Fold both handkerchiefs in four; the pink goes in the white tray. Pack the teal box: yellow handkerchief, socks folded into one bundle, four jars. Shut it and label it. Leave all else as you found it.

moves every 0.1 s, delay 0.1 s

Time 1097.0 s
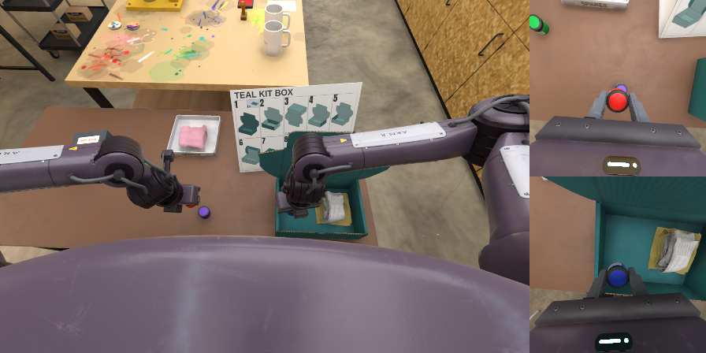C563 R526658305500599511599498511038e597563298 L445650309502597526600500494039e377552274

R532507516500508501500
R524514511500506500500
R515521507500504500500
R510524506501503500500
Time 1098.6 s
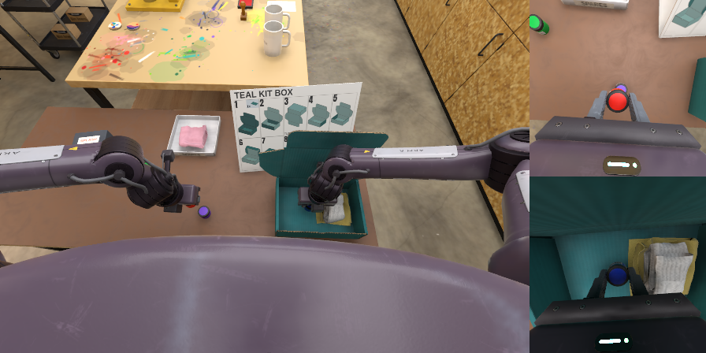C563 R541679314500599510600500497038e603570292 L445650309502597526600500494039e377552274

R501501499500500500510
R501500499500500500508
hold
hold
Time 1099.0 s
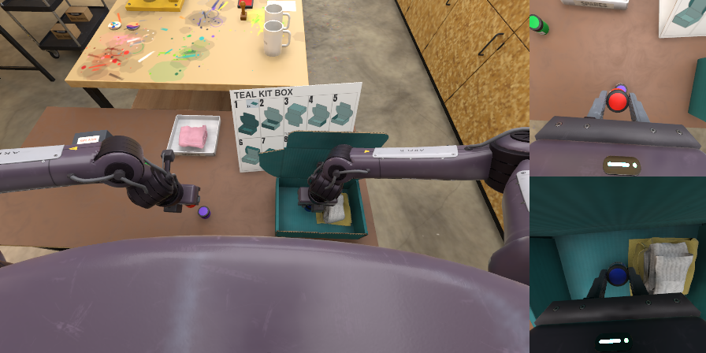C563 R541679313500599510600500497038e603570291 L445650309502597526600500494039e377552274

hold
hold
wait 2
R500495499 L502499499
R500490499 L503499499
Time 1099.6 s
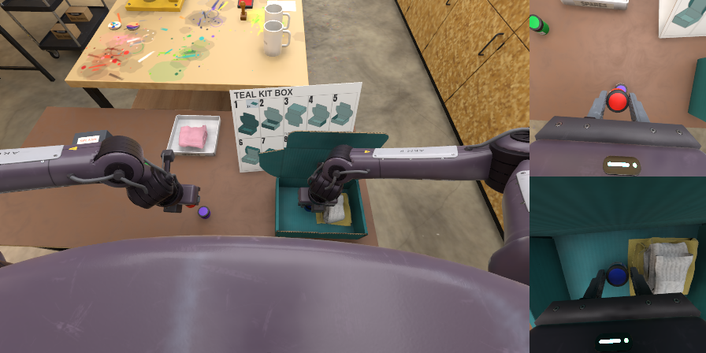C563 R541679313501599510600500497046e603570291 L445650309502597526600500494039e377552274

R500488498 L504500499
R500488498 L504500498
R501488499 L504499498
R501487498 L505499499
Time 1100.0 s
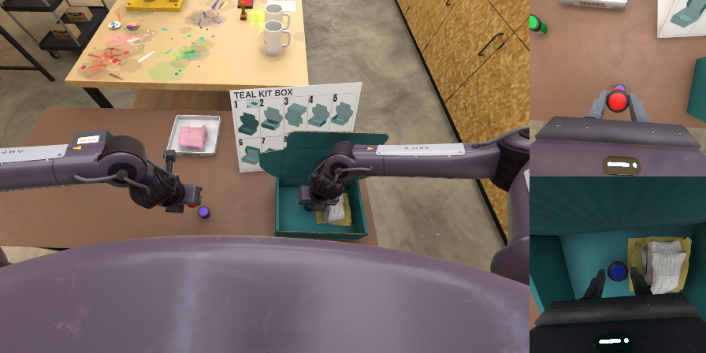C563 R541674313500599510600500497046e604567291 L447650309502597526600500494039e378553276

R503484495501499500500 L512500499
R506481492e508488497 L519500498500501501500
R508479491501499500500 L523500498
R508479490500498499500 L524500498
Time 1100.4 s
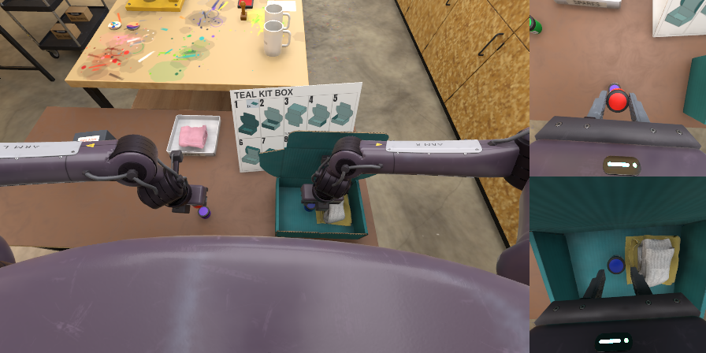C563 R542666311500599512600500498046e608563289 L453650308501597526600500493039e384554285

R507479491500498499500 L523500498
R509480491501499500500 L523501498
R519483490501498500500 L528502498
R530487490500497500500 L534502499e538507532
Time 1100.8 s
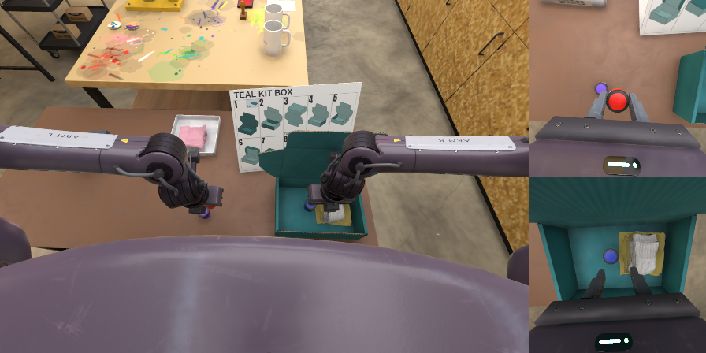C563 R546657307500599512600499501046e614558283 L463651308501597526600500493039e395558297

R536490490500497500500 L538502500e542507531
R537490490501498499497 L538502500e541506527
R536490490501498499500 L537502499e545499525
R535490490500497499496 L536502499e549492523
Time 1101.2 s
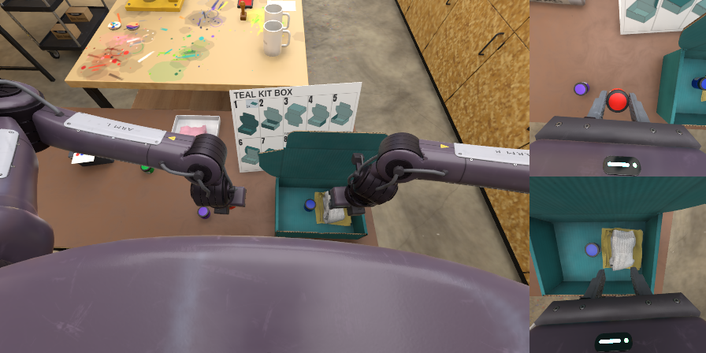C563 R561653303501599513600499505046e625553266 L479652308501597526600500493039e413560309

R535489490500497499500 L535502500e545491519
R535489490500497500500 L535502500e545491514
R535489490501497500500 L535502500e541495510
R533490491501498499500 L535503500e537503505
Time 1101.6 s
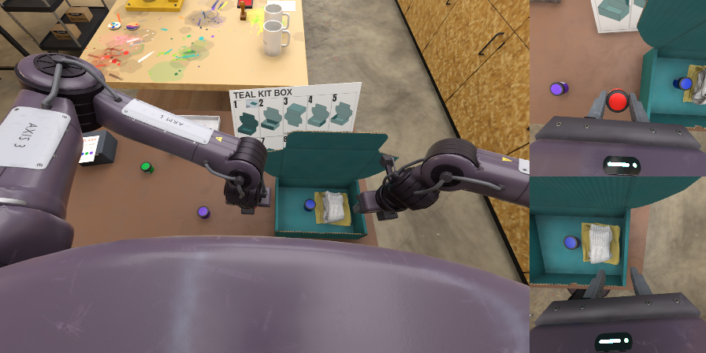C563 R577648299500599513600499509046e631549245 L495654309501597526600501493039e434556316

R525492492 L534506501e534507502
R517494494 L532509503
R514495495 L531510504
R514496495 L532510504
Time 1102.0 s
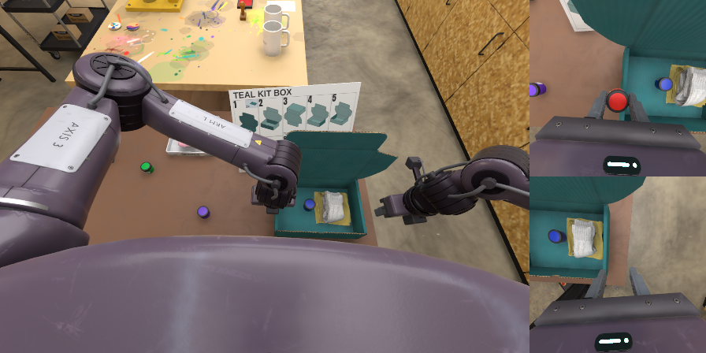C563 R588646296501599514599498511042e631548233 L510657310501597526600501493039e448560316

R514496494 L533509503
R513496494 L530508503
R507497496 L518505501
hold
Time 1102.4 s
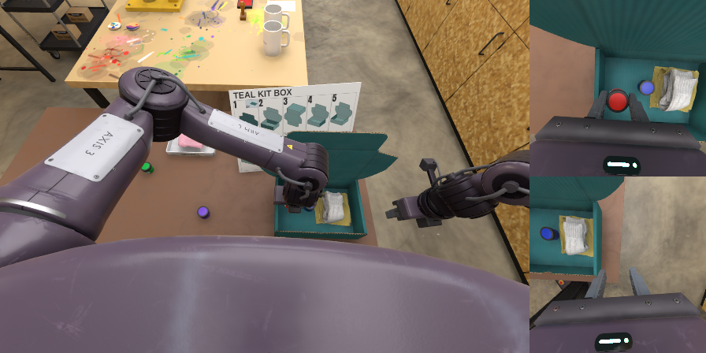C563 R593644294501599514599498511042e630548227 L523661312501597525600501493039e459564314

hold
L498499500
R499499499
hold
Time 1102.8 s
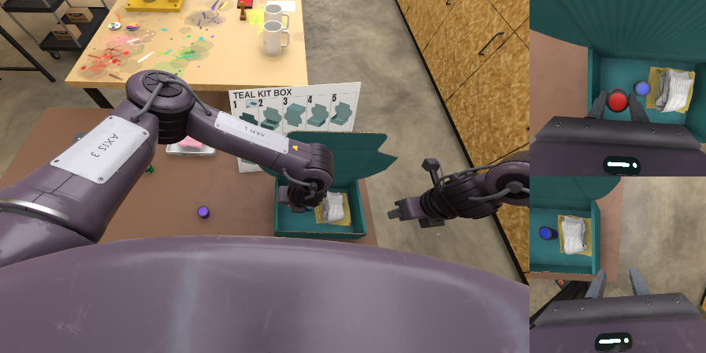C563 R594644294501599514599498511042e631548227 L524661312501597526600500493039e459564314

L499499498
L497499498
R498499499 L497499499
hold
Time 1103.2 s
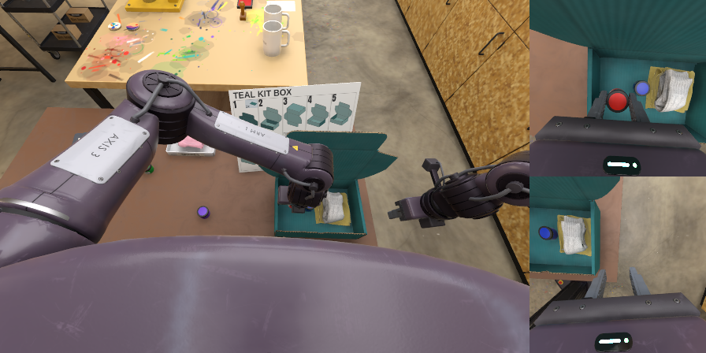C563 R594644294501599514599498511042e631548227 L524661312501597526600500493039e458564314

hold
hold
L499508502
L499518504
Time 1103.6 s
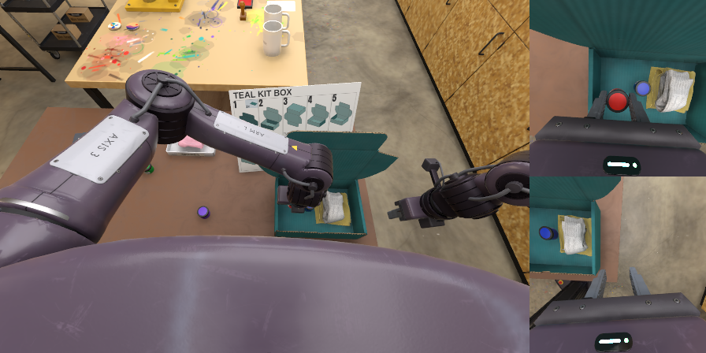C563 R593644294501599514599498511042e631548227 L524662312501597526600500493039e459564314

L499522505
L499521505
L499517503
L499513500
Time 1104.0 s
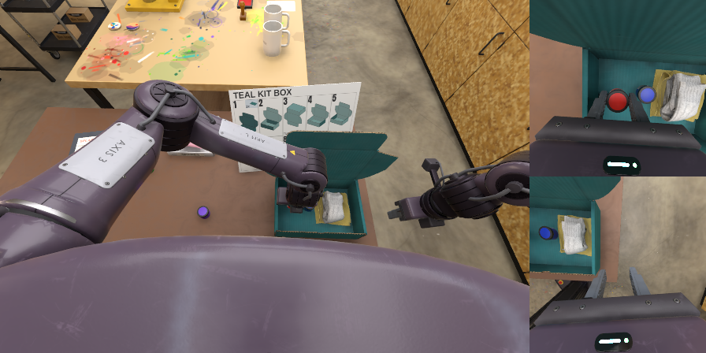C563 R594644294501599514599498511042e631548227 L524671314501597525600501493039e459569312

L499511499
L498510499
L499507499
L499504499
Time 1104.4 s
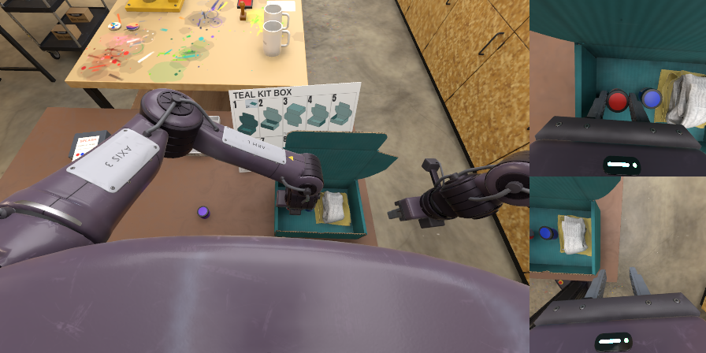C563 R593644294501599514599498511042e631548227 L524676315501597526600501493039e460571311

L499503499
L499503499
hold
hold
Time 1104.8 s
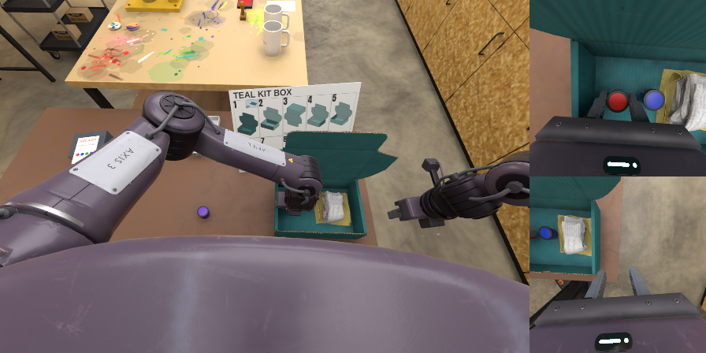C563 R593644294501599514599498511042e631548227 L524678314501597525600500493039e460572311

hold
hold
hold
L498499500
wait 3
L499500499500500500510
L499500499500500500508
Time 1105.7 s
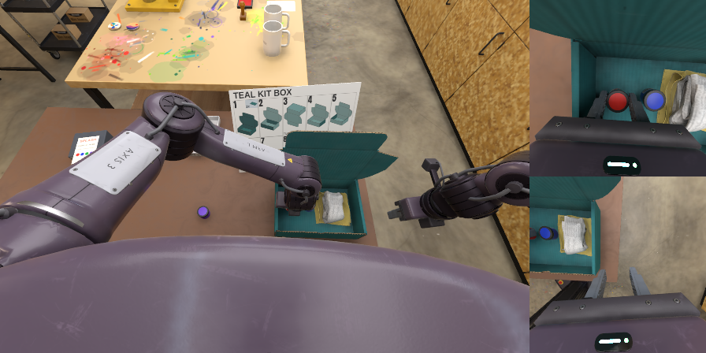C563 R593644294501599514599498511042e631548227 L523678315501597526600500493039e460572311

hold
hold
hold
hold
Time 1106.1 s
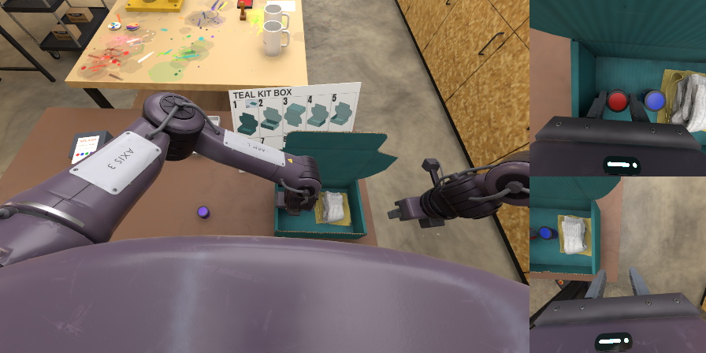C563 R593644294501599514599498511042e631548227 L523678315501597525600501493047e460572311

hold
hold
L499494499
L499489498
L499488498
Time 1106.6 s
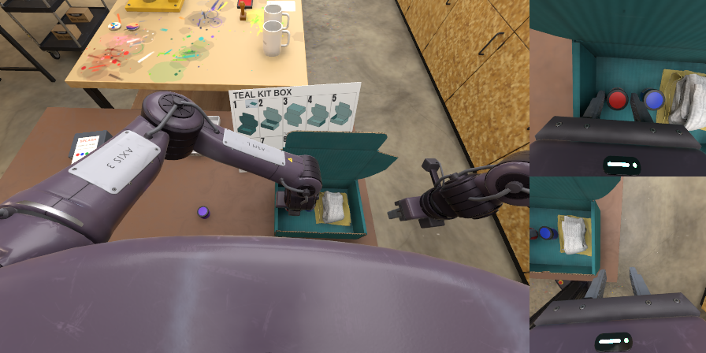C563 R593644294501599514599498511042e631548227 L523676314501597526600500493047e460571312

L499488497
L499488497
L498487497
L496480495
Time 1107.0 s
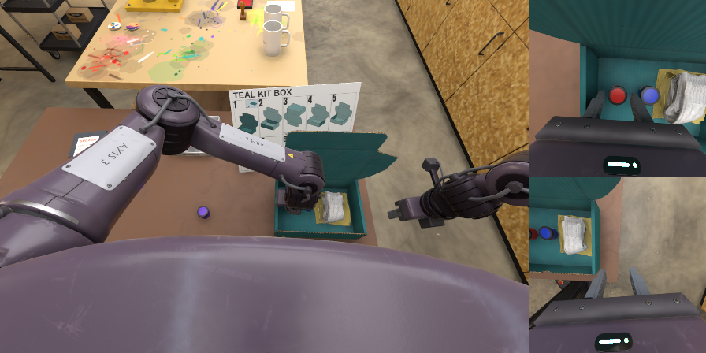C563 R593644294501599514599498511042e631548227 L523671314501597526600500493047e459569313

L493473493500500500503e495485505
L492471492e496483505
L489472492500500500505e493480506
L475480493e482482506
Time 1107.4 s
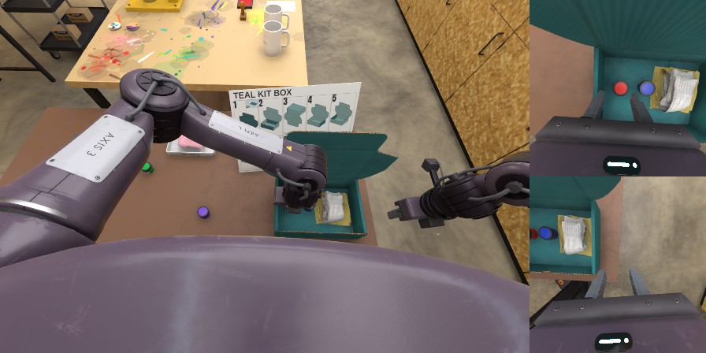C563 R593644294501599514599498511042e631548227 L520659311502597526600500493047e455561315

L459489496500500500506e467487505
L452494496e459490503
L451494496
L451494496
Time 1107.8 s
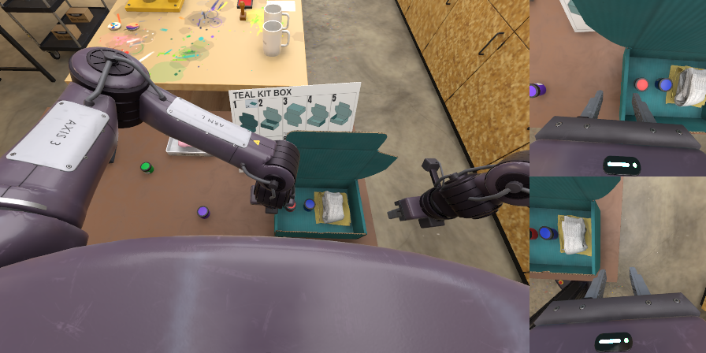C563 R594644294501599514599498511042e631548227 L501655309502597526600500493053e438556317

L452495497
L453498502
L453501508500500500503
L452502511e450488479
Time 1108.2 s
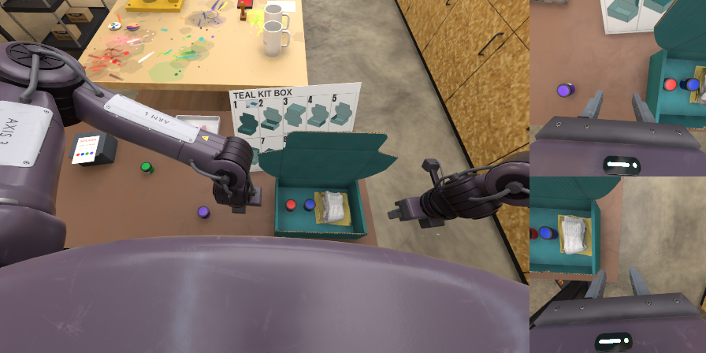C563 R594644294501599514599498511042e631548227 L480654311502597526600500493053e416552312

L452502511
L453502511
L453502511e449501461
L452501511e450507453
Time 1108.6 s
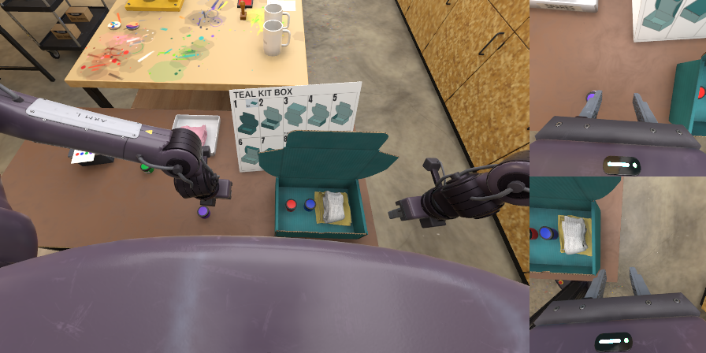C563 R594644294501599514599498511042e631548227 L460655316502597526600500493056e394549298

L451502511e458507451
L452502511e467500456
L453502512e476498460
L456503516e483502466
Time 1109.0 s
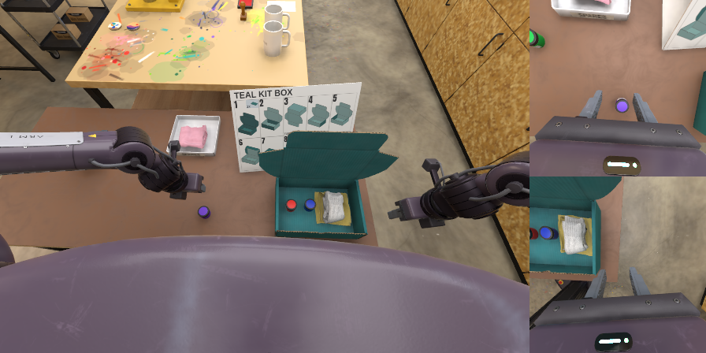C563 R594644294501599514599498511042e632548227 L440656322502597526600500493056e379550278

L458505519
L460505521
L461505521
L461505521
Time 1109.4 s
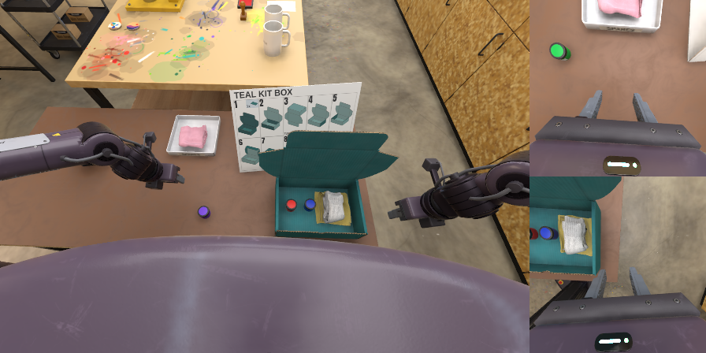C563 R594644294501599514599498511042e632548227 L422659331502597525600500493056e375550269

L460505520
L460505521
L460505520501499500503
L461505521
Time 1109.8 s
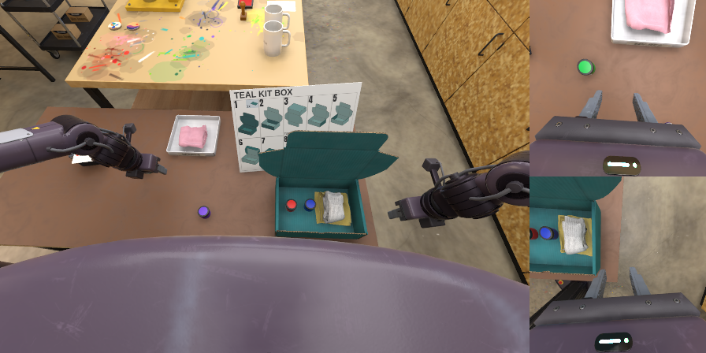C563 R594644294501599514599498511042e632548227 L404661340502597526600500494056e374551268

L463505520500500501500
L471506516
L480508512
L485509510
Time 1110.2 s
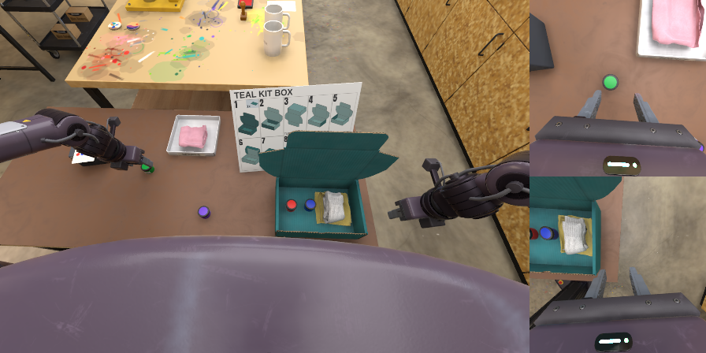C563 R594644294501599514599498511042e632548227 L391664348502597525600500493059e376552272

L487508508e506500513
L492505504e504500508
L497501501501500500500e501501502
hold
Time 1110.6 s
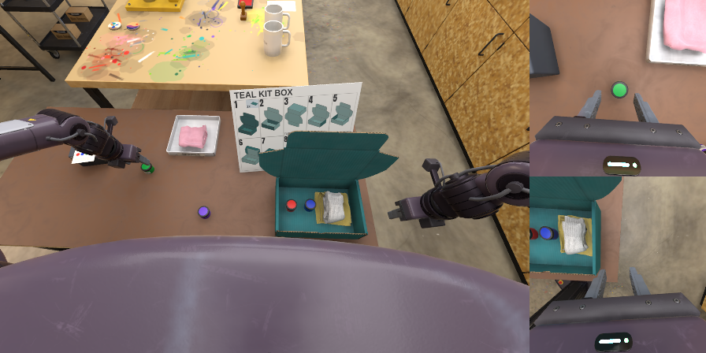C563 R594644294501599514599498511042e632548227 L387667350501597526600500494059e377552274

hold
hold
hold
L501499500
hold
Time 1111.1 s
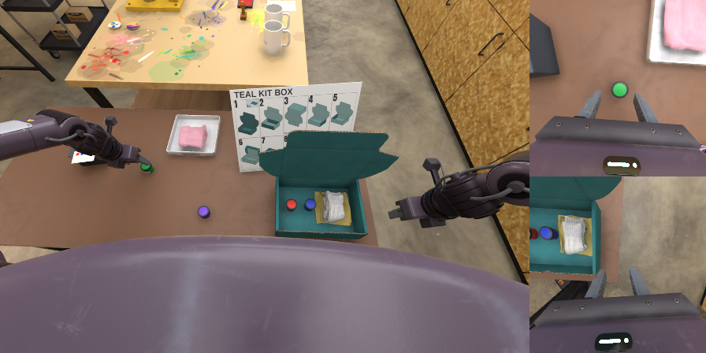C563 R594644294501599514599498511042e632548227 L387667351502597526600500494059e377552275

L501499499
hold
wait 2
L501507501500500500497
L502514503500500500496
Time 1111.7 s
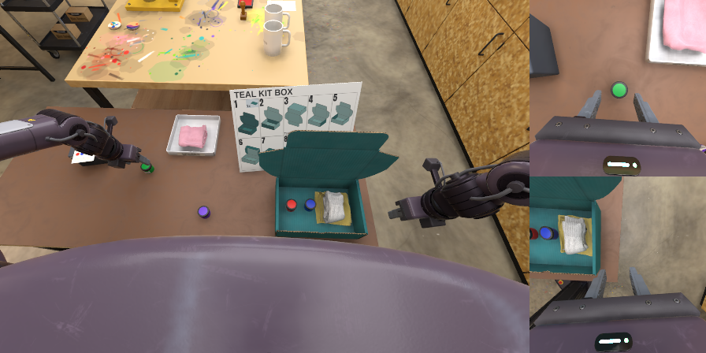C563 R594644294501599514599498511042e632548227 L388667351501597526600500494059e378553275

L503516504
L503515504
L502514502
L501513501
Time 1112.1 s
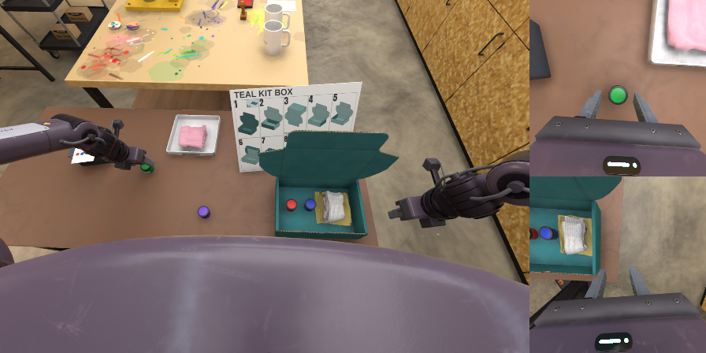C563 R594644294501599514599498511042e632548227 L389674353502597526600500493055e380556280

L500513500
L500512500
L500507499
hold
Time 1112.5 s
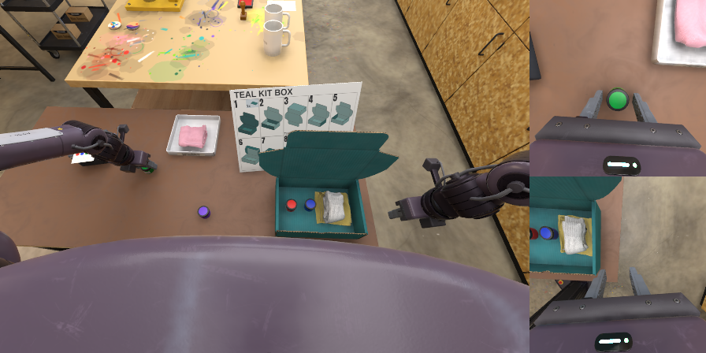C563 R594644294501599514599498511042e632548227 L389680353502597526600500494055e382559282

hold
L500499499500500500460
L500499499500500500460
L501499499500500500460
hold
L500499499
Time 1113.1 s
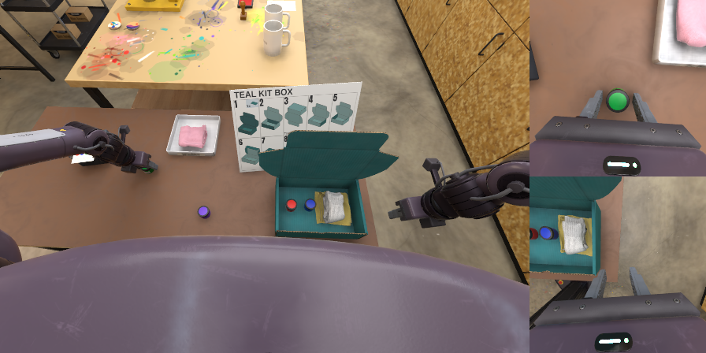C563 R594644294501599514599498511042e632548227 L389680353502597526600500494049e382559282

L500499499500500500460
hold
hold
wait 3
L501493498
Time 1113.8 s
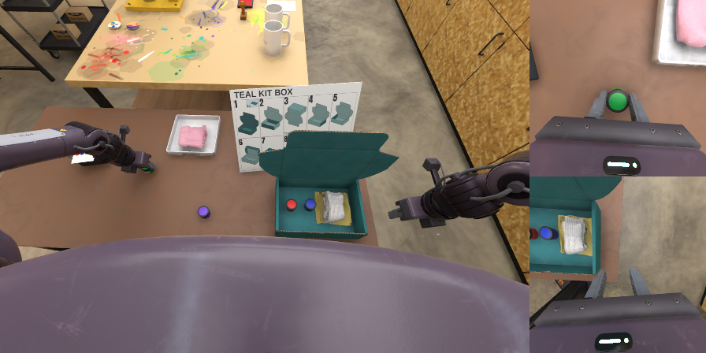C563 R594644294501599514599498511042e632548227 L389680353502597526600500494039e382559282

L501487498
L501485498
L503485497
L510483493
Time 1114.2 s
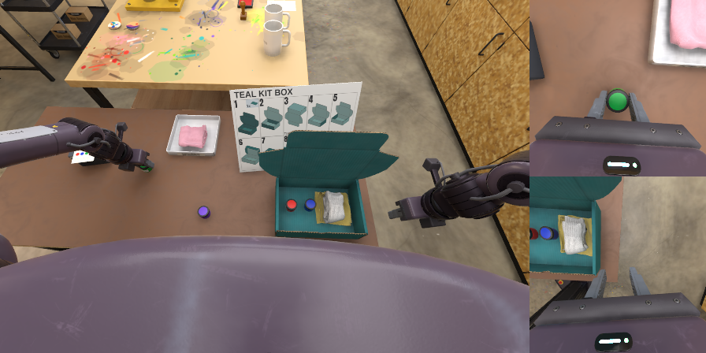C563 R594644294501599514599498511042e632548227 L390675352501597526600500494039e380556280

L519482489
L522482486
L523481486
L523481486
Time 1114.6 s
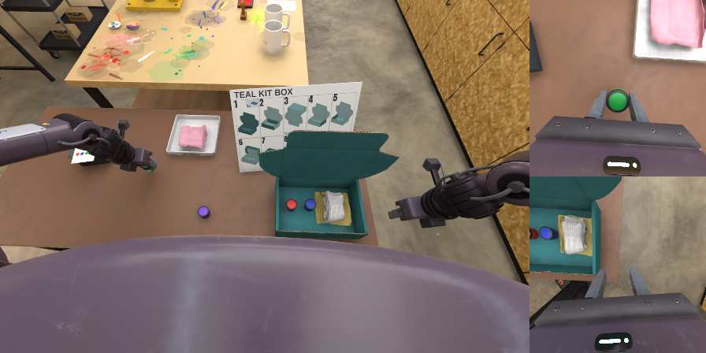C563 R594644294501599514599498511042e632548227 L398667347501597526600500494039e377552274

L524483486e497494494
L532488482e499495498
L540493478e500496502
L544495476e501500504
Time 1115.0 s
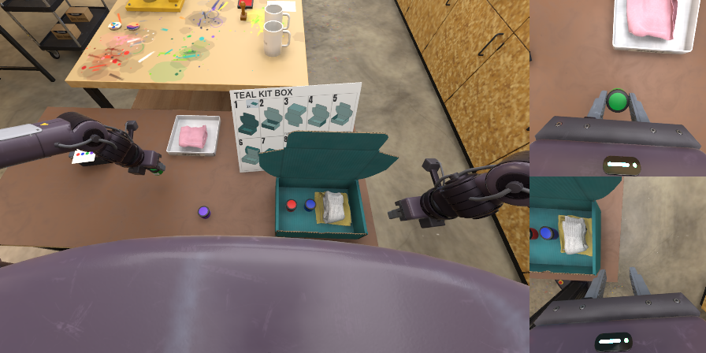C563 R594644294501599514599498511042e632548227 L412662340501597526600500494039e376550272

L545494476e503501508
L545495475
L544495475
L544495476
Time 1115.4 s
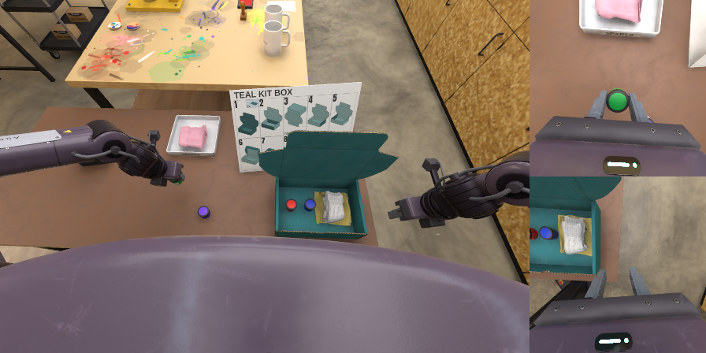C563 R594644294501599514599498511042e631548227 L432660329501597526600500494039e378551276

L543495476
L543495475
L544494476
L544495476e528506536
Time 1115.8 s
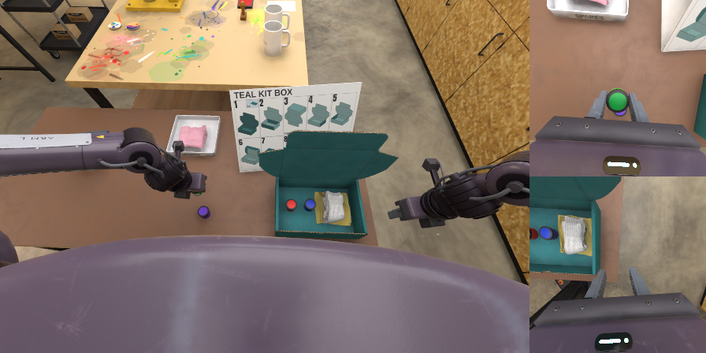C563 R594644294501599514599498511042e631548227 L451657319501597526600500494039e385554287

L544495477
L546497482
L549499486
L550500488
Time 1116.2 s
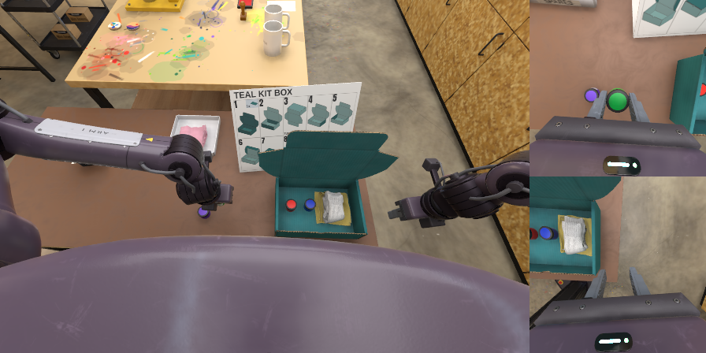C563 R594644294501599514599498511042e631548227 L471656311502597526600500493039e402559303

L550500489e558512529
L550500489e563504525
L550500489e568492522
L549500489e568486516
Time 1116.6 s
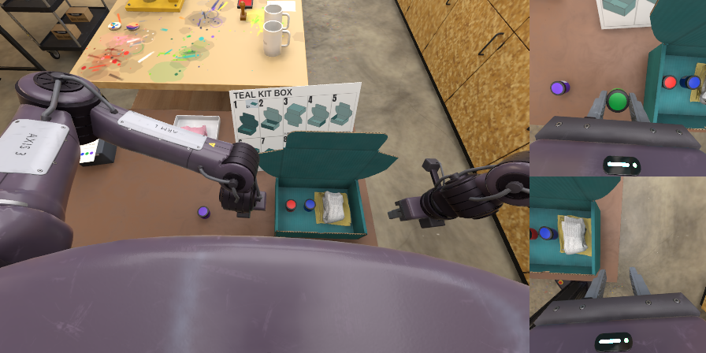C563 R594644294501599514599498511042e631548227 L494657306501597526600500494039e430561315

L548500489e564488508
L545502491e554495501
L542505494
L540507495
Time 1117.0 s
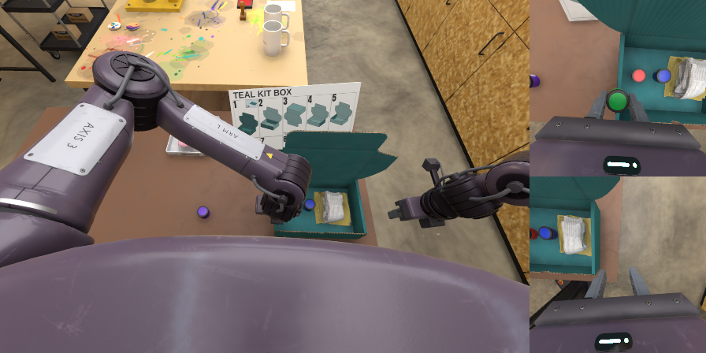C563 R593644294501599514599498511042e631548227 L514658303501597526600501494039e454559316

L540507496
L540506496
L539507496
L528512497
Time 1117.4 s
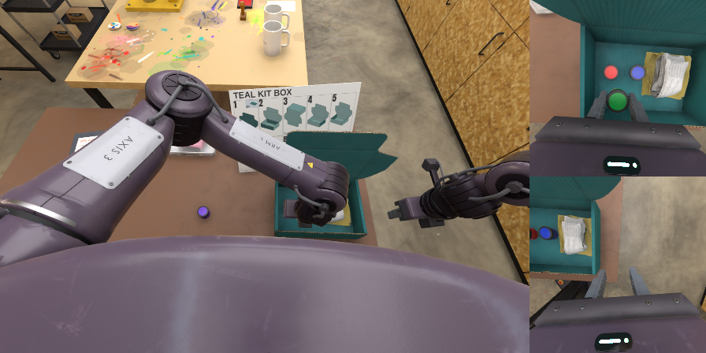C563 R593644294501599514599498511042e631548227 L532662301501597526600501494039e470564311

L515517499e512515491
L508519500
L507519500
L504516500
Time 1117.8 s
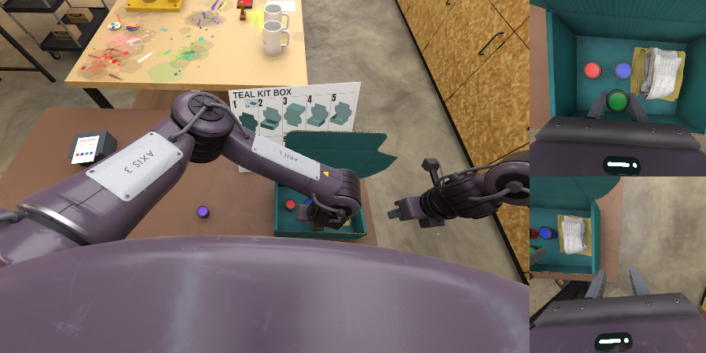C563 R593644294501599514599498511042e631548227 L538670301501597526600501494039e475570307

L501514499e502513494
L499513498e495518495
L499512499e495519494
L499509499e496514495
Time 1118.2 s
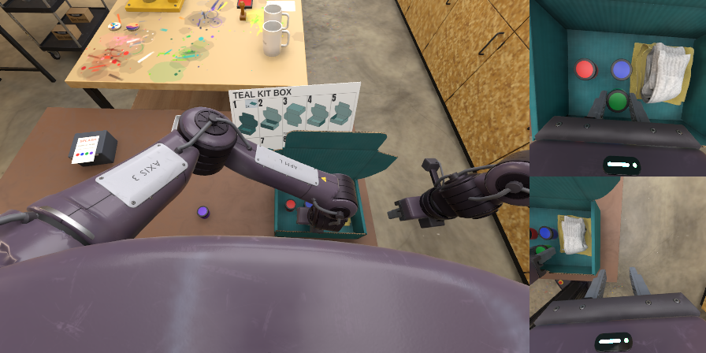C563 R593644294501599514599498511042e630548227 L538676301501597526600501494039e474576305

L499505499e497510496
L499503499e498508497
L499503499e498507497
hold
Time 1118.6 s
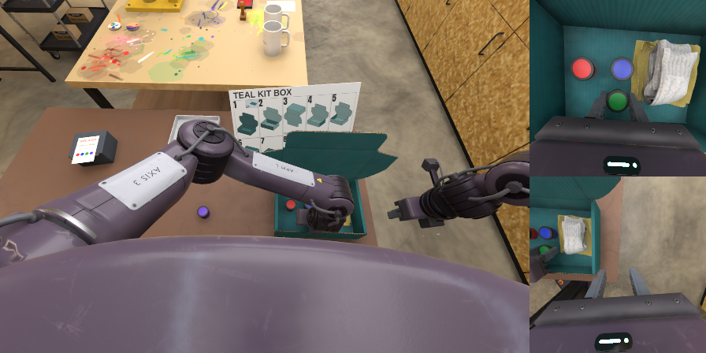C563 R593644294501599514599498511042e631548227 L538679301501597526600500493039e472580303

hold
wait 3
L498499499
hold
hold
